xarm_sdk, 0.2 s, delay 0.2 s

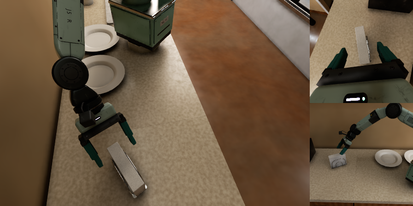R 614 356 172, 23 64 -73, 94 -34 -1, 90. Camera 680 519 615, -47 -30 -83, -55 83 1
arm.set_servo_cartesian([614.5, 356.1, 171.8, -179.5, -42.8, 69.5])
arm.set_gripper_position(815)

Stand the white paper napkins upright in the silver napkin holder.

arm.set_servo_cartesian([593.0, 324.6, 210.7, -179.5, -42.8, 69.6])
arm.set_gripper_position(850)
